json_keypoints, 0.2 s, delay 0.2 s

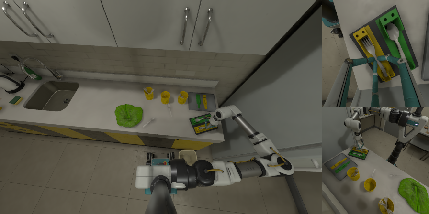R 381 -434 43, 0 1 -100, 72 -69 -1, 4, tips 0 -7 199, 11 6 200, -5 2 199. Base. Camera 61 -12 1006, 48 0 -87, 0 -100 -1
{"arm": {"points": [381.1, -435.7, 163.0, 372.0, -425.9, 43.2, 389.2, -442.4, 42.9], "thumb": [0.0, -6.9, 199.0], "index": [11.4, 6.4, 199.6], "middle": [-4.6, 1.7, 199.3]}, "base": [0.0, 0.0, 0.000]}

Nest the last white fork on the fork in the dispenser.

{"arm": {"points": [381.1, -435.7, 153.4, 373.5, -427.3, 33.5, 387.9, -441.1, 33.3], "thumb": [0.0, -2.9, 197.7], "index": [2.9, 2.3, 196.7], "middle": [2.3, -1.2, 196.5]}, "base": [0.0, 0.1, 0.000]}
